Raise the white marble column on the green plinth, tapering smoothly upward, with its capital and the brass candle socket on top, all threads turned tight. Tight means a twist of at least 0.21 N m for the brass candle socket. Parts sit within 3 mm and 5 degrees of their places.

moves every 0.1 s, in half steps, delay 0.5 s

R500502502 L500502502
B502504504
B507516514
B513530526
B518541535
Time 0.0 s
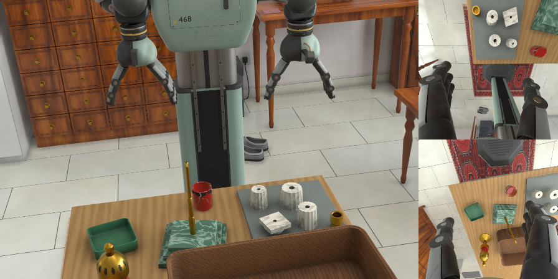C528 R455636551500600500600500506126t500425645i523574647m500574647r477574647e392544588 L549642561501600501400501494126t500576645i523426647m500426647r477426647e605548604

B520547540
B520548541
B517541535
B512528524
B505513512
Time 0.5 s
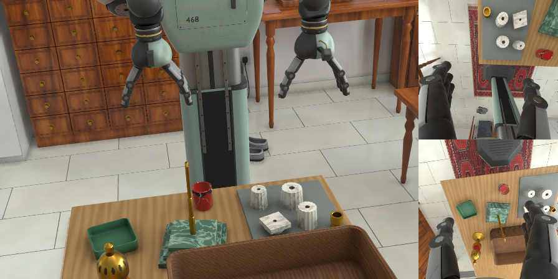C528 R468636546501600500599499512126t500425645i523574647m500574647r477574647e403544582 L562642561501600501401501488126t500576645i523426647m500426647r477426647e614548607

hold
hold
hold
hold
hold
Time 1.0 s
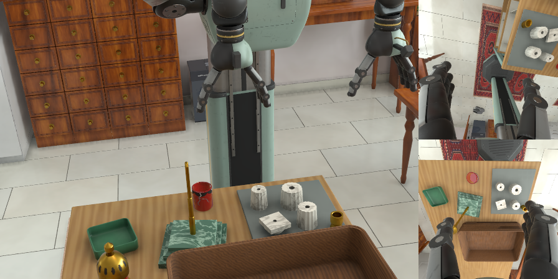C528 R509636537499600500597501524126t500425645i523574647m500574647r477574647e437544564 L600643564500600501403500476126t500576645i523426647m500426647r477426647e644548616

hold
hold
R493500504 L493498504
hold
hold
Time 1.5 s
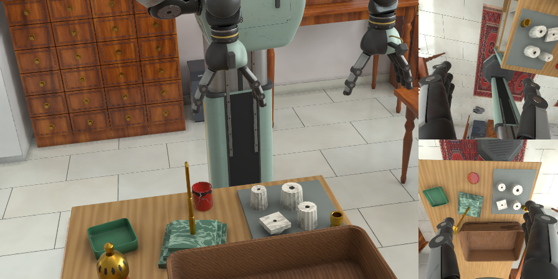C528 R506636537500600500597500524126t500425645i523574647m500574647r477574647e438544563 L597642564501600501403501476126t500576645i523426647m500426647r477426647e645548617

Ri500504499r500504499
Ri500512494r500512494
Ri500518490r500518490
Ri500518490r500518490
Ri500514491r500514491
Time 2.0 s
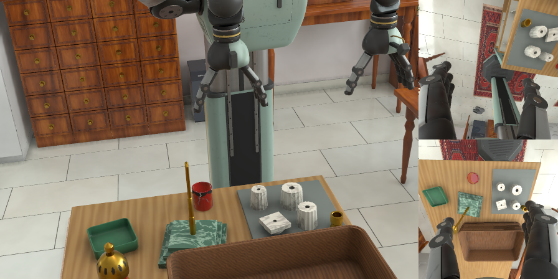C528 R507636538500600500597500524126t500425645i523574647m500574647r477574647e439544563 L598642564501600501403501476126t500576645i523426647m500426647r477426647e645548617

Ri500512491r500512491
R499502502i500505496r500505496 L499502502
hold
R501504502500498500500t500501500i500504496m500499500r500504496
R507520504494480499500t500505500i500503497m500496500r500503497
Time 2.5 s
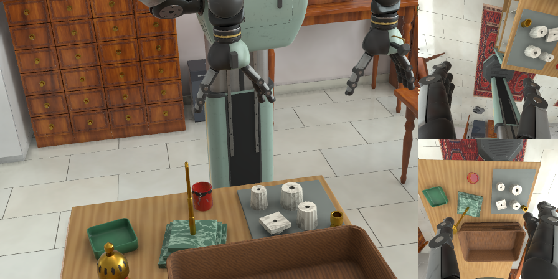C528 R507636537500600500597500524126t500425645i523593637m500574647r477593637e439544563 L598642564500600501403501476126t500576645i523426647m500426647r477426647e645548617

R517542505489458495500t500508500m500492500
R524554504486446492500t500510500m500490500
R526558505486442492500t500511500m500490500e502518486
R526558505486440490500t500509500m500490500e497520487
R526556505487440488500t500507499m500489499e489528485
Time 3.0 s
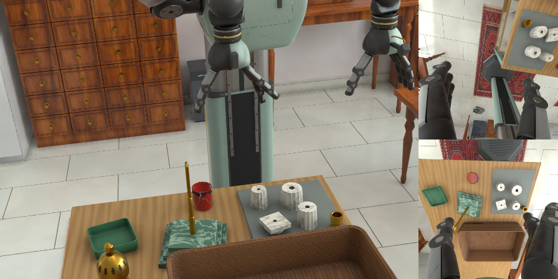C528 R507637537500600499596500526126t500425645i523600632m500573647r477600632e439544563 L598643564500600501403501476126t500576645i523426647m500426647r477426647e645548617

R524556504489442487500t500506499m500489499e484534483
R522556504491442485500t500506500m500490500e481538485
R522558504492442483500t500507500m500495500
R524558502494442482500t500508500m500496500e470564482
R524558502496442483500t500505500e472570480
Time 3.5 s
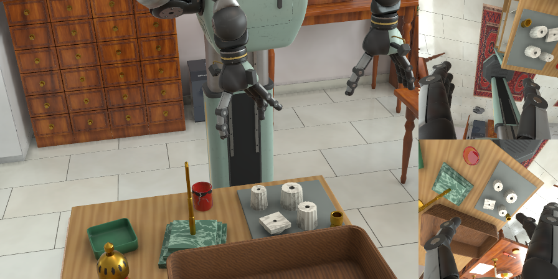C528 R514652538511599490570500571102t500439646i523599632m500558647r477599632e440549559 L598643564500600501403501476126t500576645i523426647m500426647r477426647e645548617

R523556500496442483500t500507501i500502498m500483499r500502498
R525556500498442483500t500498500i500503497m500499501r500503497
R524556502501442482500t500501499m500502500e500562484
R526558503503440482500t500503499i500503498r500503498e511560480
R525558500504442483500
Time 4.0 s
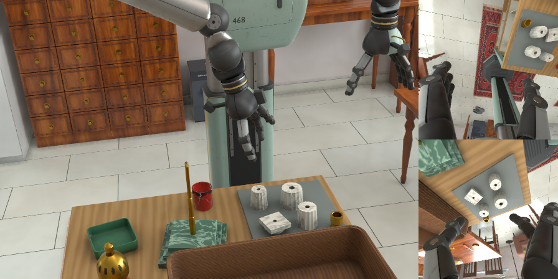C528 R522667538530595494522499598082t500448645i523599632m500547646r477599632e435563554 L598643564500600501403501476126t500576645i523426647m500426647r477426647e645548617

R527554499506442485500i500504496r500504496
R525552498506446485500t500501500m500501500e554548477
R516534500504464491500i500502498r500502498e535538484
R505514503e516512494
hold
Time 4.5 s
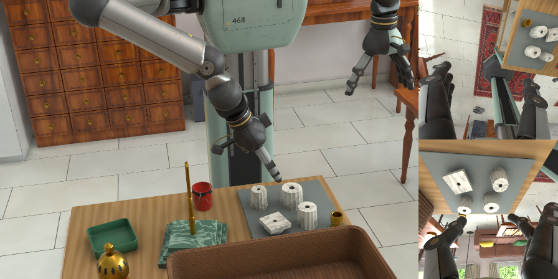C528 R529682539542589516466499594077t500451645i523599632m500545646r477600632e434579549 L598643564500600501403501476126t500576645i523426647m500426647r477426647e645548617

hold
hold
hold
hold
R500504502
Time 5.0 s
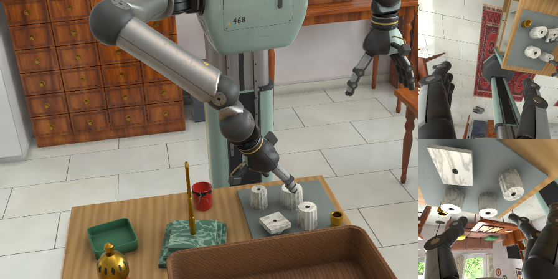C528 R534691539541585533438500578076t500452645i523603629m500546646r477603629e444588544 L598643564500600501403501476126t500576645i523426647m500426647r477426647e645548617

hold
hold
hold
R512514511m500499500
R526530521501500498500t500504500m500495500
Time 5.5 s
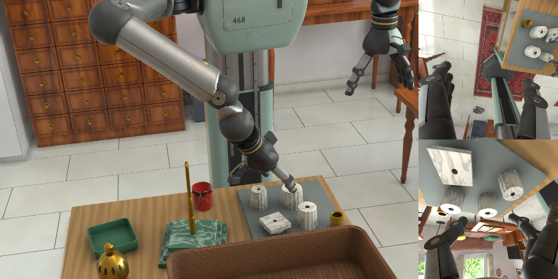C528 R533691539541585533438500579076t500452645i523603629m500546646r477603629e444588544 L598643564500600501403501476126t500576645i523426647m500426647r477426647e645548617

R531538524
R529538524t500504500m500495500
R522536520t500505500m500495500
R515532514t500505500m500495500
R508524508t500505500m500495500
R506518508t500505500m500495500
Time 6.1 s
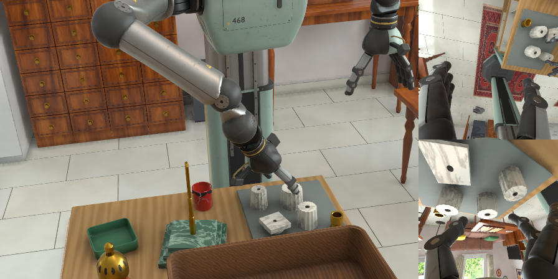C528 R536694541542585533438500579074t500453645i523603629m500545646r477603629e447591543 L598642564500600501403501476126t500576645i523426647m500426647r477426647e645548617

Rt500505500m500495500
Rt500505500m500495500
Rt500505500m500495500
Rt500505500m500495500
Rt500501500m500499500
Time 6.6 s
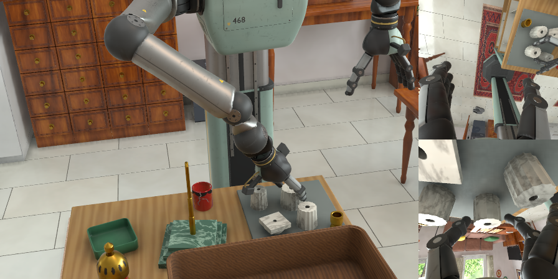C528 R542703545542584533438500579061t500459645i523603629m500537646r477603629e452598542 L598643564500600501403501476126t500576645i523426647m500426647r477426647e645548617

Rt500511498i500497503m500483496r500497503
Rt500522494i500494505m500467488r500494505
Rt500531490i500494505m500457480r500494505
Ri500494505r500494505
Rt500531489i500494505m500457480r500494505
Ri500493505r500493505
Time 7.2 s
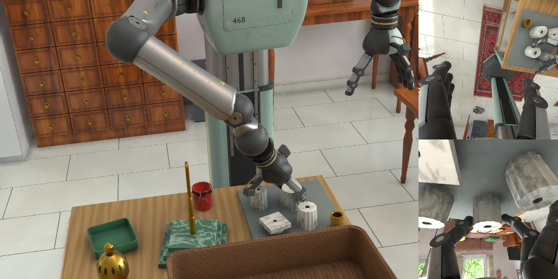C528 R542704545542584533438500579050t500464645i523603629m500532647r477603629e452598542 L598643564500600501403501476126t500576645i523426647m500426647r477426647e645548617

R497500503i500493505r500493505
Ri500494504r500494504
Rt500530490i500494504r500494504
hold
hold
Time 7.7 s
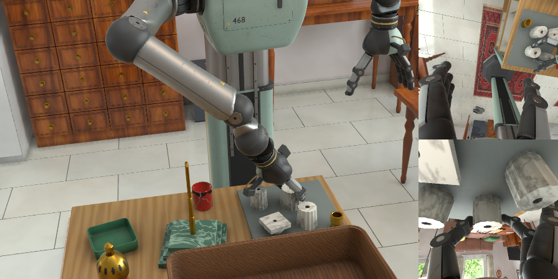C528 R542704545542584533438500579046t500466644i523595636m500529646r477595636e452598542 L598643564500600501403501476126t500576645i523426647m500426647r477426647e645548617

R498470501
R492438498500502500500
R480418489498510499500
R463414482500516500500e444442518
R451412475500518500500
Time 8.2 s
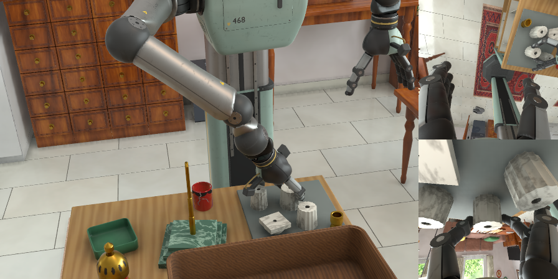C528 R542704546542584533438500579045t500466644i523586642m500529646r477586642e452598542 L598643564500600501403501476126t500576645i523426647m500426647r477426647e645548617

R443422473500520500500
R440426470500520500500
R440428468500520500500
R441426466500520500500
R438426468502520501500
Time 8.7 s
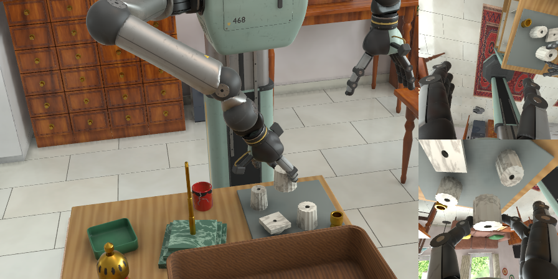C528 R537686542545585529445500584045t500466644i523585642m500530646r477585642e443588544 L598642564500600501403500476126t500576645i523426647m500426647r477426647e645548617

R440428470502520501500e452468541
R440428468500518500500
R440428468499518502500
R439430466499520502500
R437436465500520500500
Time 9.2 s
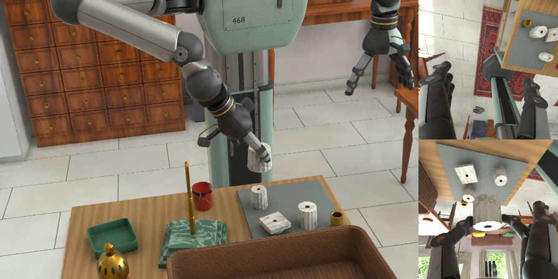C528 R520665533550585519463501593045t500466644i523585642m500530646r477585642e423579554 L598643564500600501403501476126t500576645i523426647m500426647r477426647e645548617

R431442464500520500500
R426456460500520500500
R422468457500520500500e481492526
R431484462500516502500
R447494472499512502500
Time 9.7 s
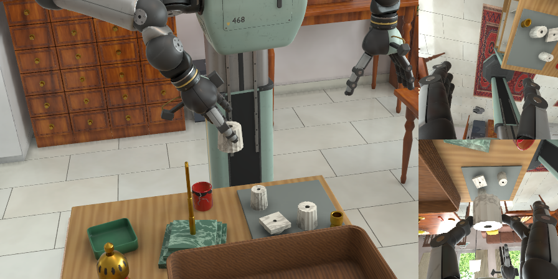C528 R503645523552585510481500598045t500466644i523585642m500530646r477585642e410573566 L598643564500600501403501476126t500576645i523426647m500426647r477426647e645548617

R471500486
R490500498
R501500502499502502500
hold
hold
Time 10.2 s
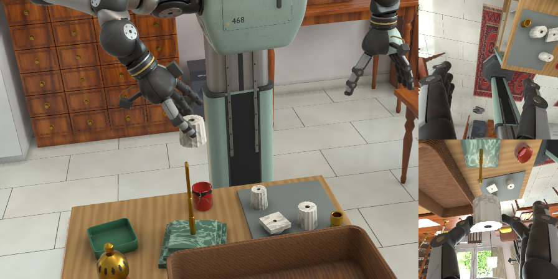C528 R483636511553585501498500600045t500466644i523585642m500529646r477585642e402572575 L598642564500600501403501476126t500576645i523426647m500426647r477426647e645548617

hold
hold
R503498503
hold
hold
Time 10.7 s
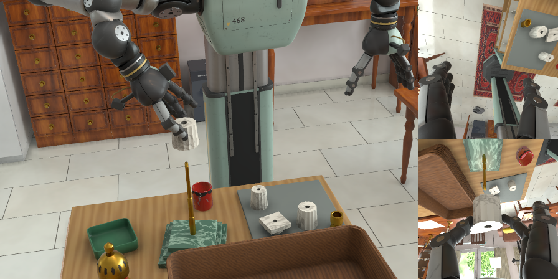C528 R481636510552585500501500600045t500466644i523585642m500530646r477585642e402573575 L598642564500600501403501476126t500576645i523426647m500426647r477426647e645548617

hold
R498522501501500498500
R494544498501500496500
R494546499
R498536501
R499526504
R501524504
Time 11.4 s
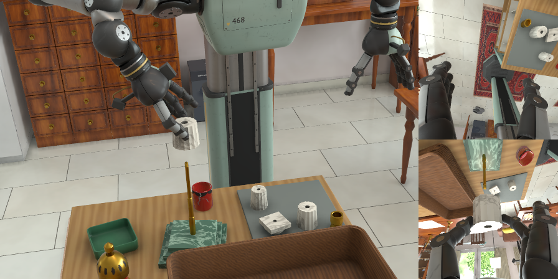C528 R481636510552585500501500600045t500466644i523585642m500530646r477585642e402573575 L598642564501600501403501476126t500576645i523426647m500426647r477426647e645548617

R501532504
R501544502
R499554502
R499564502
R499568502
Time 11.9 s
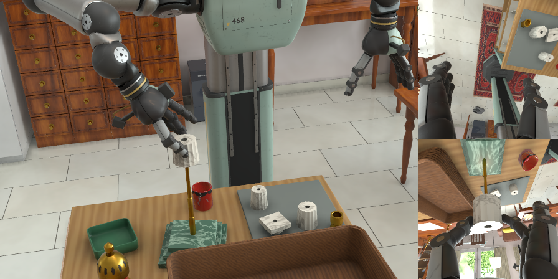C528 R480647509554584500501499600045t500466644i523585642m500530646r477585642e401577575 L598643564501600501403501476126t500576645i523426647m500426647r477426647e645548617

R501568502
R501568504
R501568504
R501568502
R499568502
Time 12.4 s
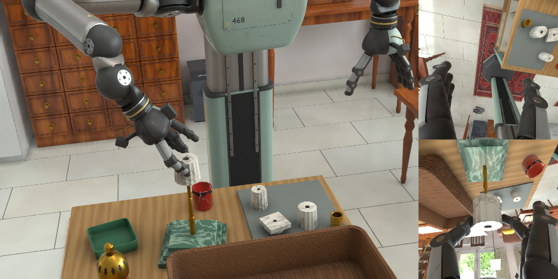C528 R480660509554584500500499600045t500466644i523585642m500529646r477585642e401582573 L598642564500600501403501476126t500576645i523426647m500426647r477426647e645548617

R499566502
R500564502e510530486
R501552502e509526488
R499538504e506516491
R499518504e503508497
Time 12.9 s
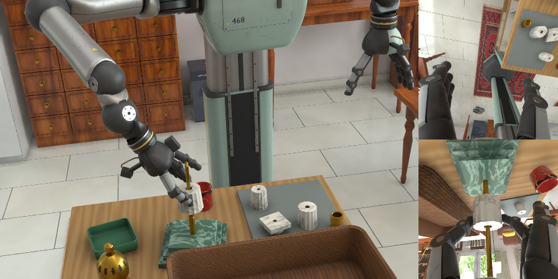C528 R480679509554584500500499600045t500466644i523585642m500530646r477585642e403588569 L598642564501600501403501476126t500576645i523426647m500426647r477426647e645548617

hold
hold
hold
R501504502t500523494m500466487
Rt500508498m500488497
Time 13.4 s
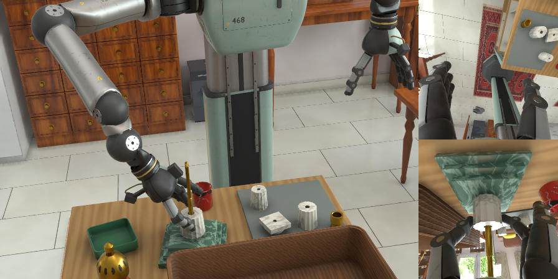C528 R480695509554584500500499600045t500466644i523585642m500530646r477585642e406595566 L598642564501600501403501476126t500576645i523426647m500426647r477426647e645548617

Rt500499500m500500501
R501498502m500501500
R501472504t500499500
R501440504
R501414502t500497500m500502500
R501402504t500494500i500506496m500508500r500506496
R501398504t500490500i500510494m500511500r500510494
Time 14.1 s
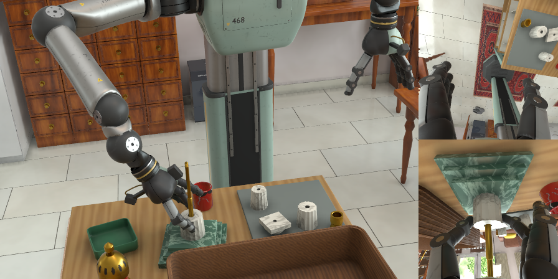C528 R480695509554584500501500600047t500466644i523585642m500531646r477585642e406596566 L598642564500600501403501476126t500576645i523426647m500426647r477426647e645548617

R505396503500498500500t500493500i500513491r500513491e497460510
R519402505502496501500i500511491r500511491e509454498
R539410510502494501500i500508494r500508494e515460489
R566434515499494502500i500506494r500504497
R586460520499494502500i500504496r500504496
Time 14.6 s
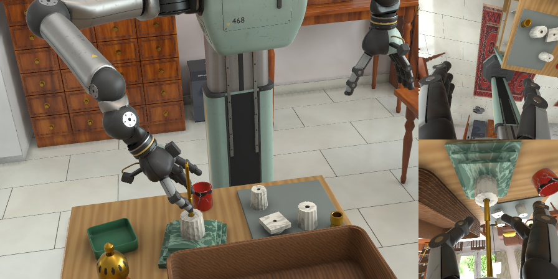C528 R480678509554584500501500600053t500463644i523586642m500533646r477586642e402590571 L598642564501600501403501476126t500576645i523426647m500426647r477426647e645548617

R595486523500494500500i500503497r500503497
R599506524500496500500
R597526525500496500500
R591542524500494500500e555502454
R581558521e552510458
